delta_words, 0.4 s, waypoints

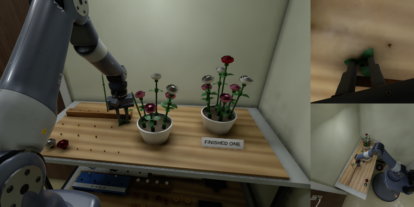R -168 444 667, -1 100 0, -96 -1 -27, 25. Base. Camera 477, -2 48 88, 100 4 0

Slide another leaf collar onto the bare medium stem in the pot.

R right 0 close 15 B500500500
